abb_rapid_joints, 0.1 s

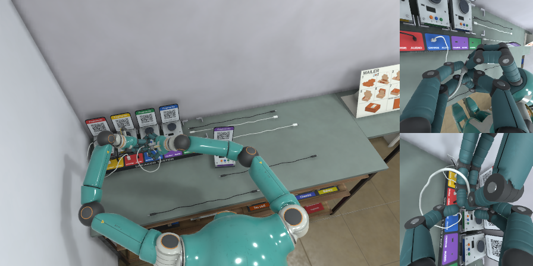R joints 105 15 -62 68 -118 46 -118, 595 271 243, 45 70 -55, 76 2 64, 25, tips 0 -21 130, 12 21 131, -12 20 130. L joints 83 78 -43 80 -64 78 -68, 586 278 262, 24 -58 -78, -10 -81 57, 0, tips 0 9 144, 12 -12 147, -12 3 143. Torso joints 439. Base. Camera -210 172 1388, 58 -12 -80, -22 -98 -1
T_ROB_R: MoveAbsJ [105.1,14.5,-61.8,68.0,-118.1,45.7,-117.8], vmax, fine, tool0;
T_ROB_R: g_MoveTo 24.7;
T_ROB_R: Set_thumb [0.0,-21.4,129.7];
T_ROB_R: Set_index [11.5,20.5,130.7];
T_ROB_R: Set_middle [-11.5,20.4,130.5];
T_ROB_L: MoveAbsJ [83.0,77.7,-43.4,80.5,-63.6,78.2,-67.8], vmax, fine, tool0;
T_ROB_L: g_MoveTo 0.0;
T_ROB_L: Set_thumb [0.0,9.0,144.5];
T_ROB_L: Set_index [11.5,-12.4,147.4];
T_ROB_L: Set_middle [-11.5,3.0,143.5];
Set_torso [439.0];
Set_base [0.0,0.0,0.0];

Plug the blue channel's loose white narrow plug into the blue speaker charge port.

T_ROB_R: MoveAbsJ [105.2,14.1,-61.8,67.1,-117.8,45.5,-118.4], vmax, fine, tool0;
T_ROB_R: g_MoveTo 24.9;
T_ROB_R: Set_thumb [0.0,-21.5,129.7];
T_ROB_R: Set_middle [-11.5,20.2,130.6];
T_ROB_L: MoveAbsJ [83.0,77.4,-43.5,79.8,-63.6,78.4,-68.3], vmax, fine, tool0;
T_ROB_L: g_MoveTo 0.2;
T_ROB_L: Set_thumb [0.0,-3.1,138.4];
T_ROB_L: Set_index [11.5,1.9,142.1];
T_ROB_L: Set_middle [-11.5,7.0,141.1];
Set_base [3.7,8.3,-2.5];
